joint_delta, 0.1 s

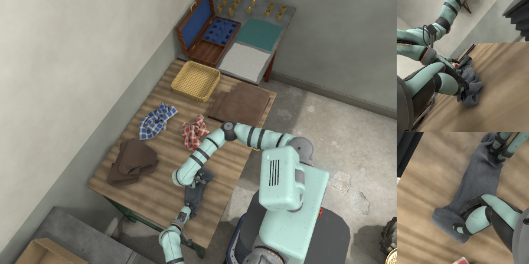R joints 90 23 -79 80 127 -127 44, 460 -59 834, -19 -82 -54, 12 53 -84, 22, tips 13 22 104, 18 57 105, 3 57 106. L joints 36 55 -37 108 125 -54 -48, 438 102 816, 4 -47 -88, -7 88 -47, 0, tips 11 -43 102, 18 -39 104, 2 -40 104. Torso joints 186. Base. Camera 185 371 2148, 26 -43 -86, -89 -45 -5

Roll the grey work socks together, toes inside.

R501504508509493507500503t500498500i500502500m500503499 L499499499498499500499500t506476485i498518490m503509495 B500500500
